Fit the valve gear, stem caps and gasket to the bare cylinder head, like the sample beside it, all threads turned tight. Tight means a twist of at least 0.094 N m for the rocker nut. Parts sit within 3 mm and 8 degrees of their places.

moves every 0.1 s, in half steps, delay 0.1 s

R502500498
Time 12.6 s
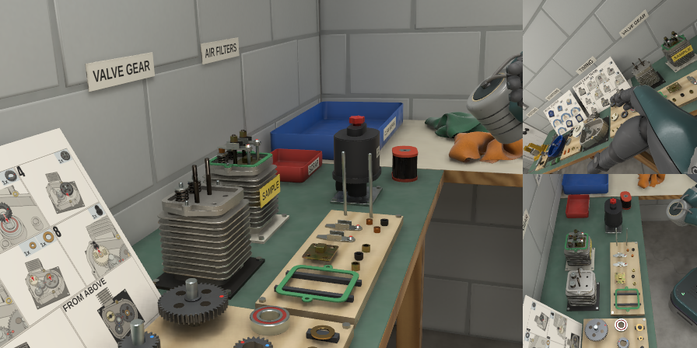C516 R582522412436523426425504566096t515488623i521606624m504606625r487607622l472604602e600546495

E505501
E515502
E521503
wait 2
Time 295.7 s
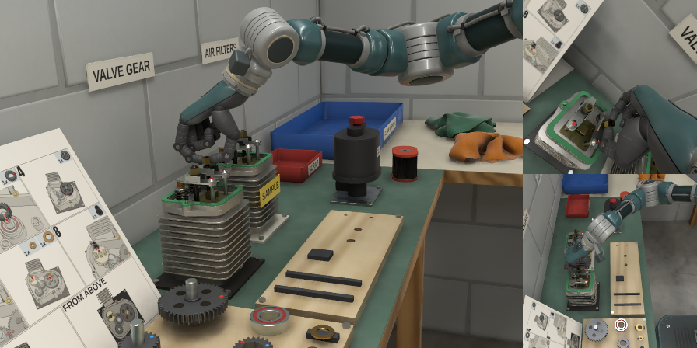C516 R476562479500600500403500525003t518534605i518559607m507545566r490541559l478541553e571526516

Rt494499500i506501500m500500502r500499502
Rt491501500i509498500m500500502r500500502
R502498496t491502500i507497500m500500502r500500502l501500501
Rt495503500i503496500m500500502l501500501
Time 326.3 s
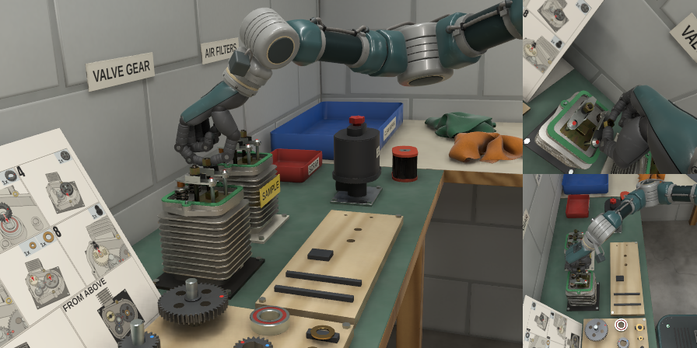C516 R477562479500600500403500525002t518534607i518558608m507545571r490541564l479540558e571526516

Rt496498500i504502500
Rt492500500i508499500
Rt489502500i510497500
Rt492503500i506496500
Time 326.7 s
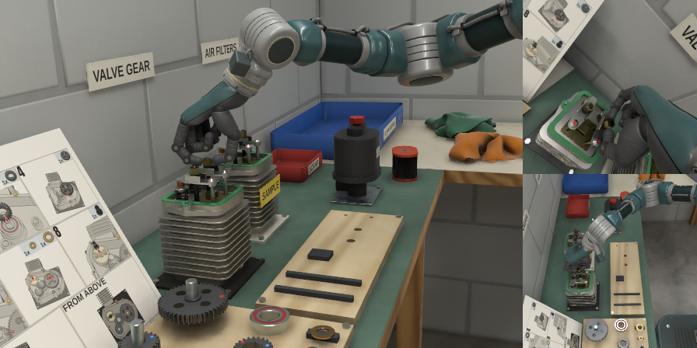C516 R477562479500600500403500525007t515532606i522562608m507545571r490541564l479540558e571526516

Rt497504500i501495500
Rt502506500i497494499
Rt505507499i496493498
Rt505505499
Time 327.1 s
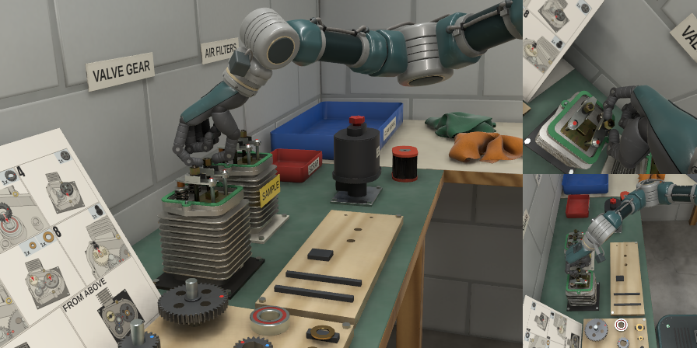C516 R476562479500600500403500525000t508536606i527557608m507545571r490541564l479540558e571526516

Ri497495498
Rt504503499i496496498
Rt505502498i496496497
Rt506502498i496496497
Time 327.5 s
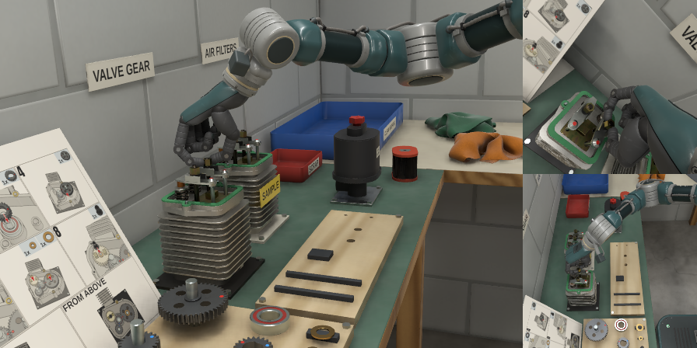C516 R476562479500600500403500525000t511537607i526556609m507545571r490541564l479540558e571526516

Rt506503498i496496497
Rt506503498i496496497
hold
Rt504504497
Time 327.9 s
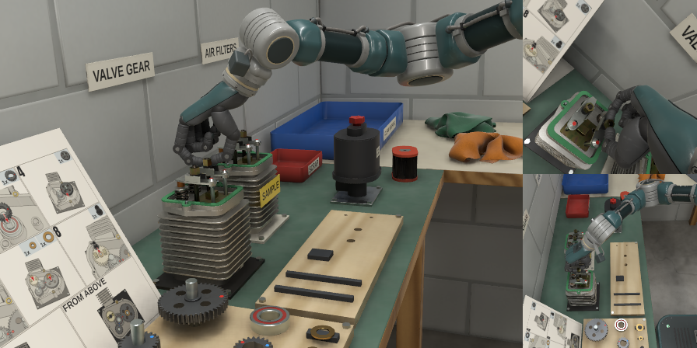C516 R476562479500600500403500525001t515535607i521558609m507545571r490541564l479540558e571526516

Rt502499500i499500500
Rt501498500i499503500
Rt501497500i499504500
Rt498498499i502503499
